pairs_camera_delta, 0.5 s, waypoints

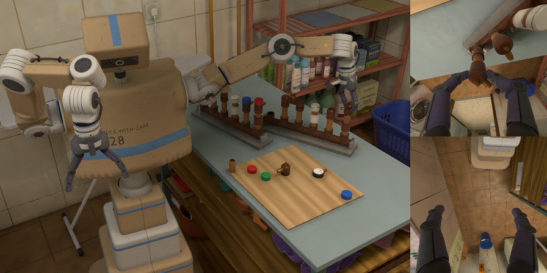R -280 113 1173, 3 84 53, 94 -21 28, 126, tips 0 -74 146, 0 74 147. L 546 -113 1711, 22 80 56, -30 -49 82, 25, tips 0 20 145, 0 -22 146. Base. Camera 1826, -4 -85 -53

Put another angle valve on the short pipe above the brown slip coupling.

R: position x=+0 y=+0 z=+0 rotation rx=+0.0 ry=+0.0 rz=-0.1 | L: position x=+0 y=+13 z=+8 grip=-15 thumb thumb_x=+0 thumb_y=-41 thumb_z=-27 index index_x=+0 index_y=+56 index_z=-45 | base forward=+0 left=+0 turn_left=+0.0
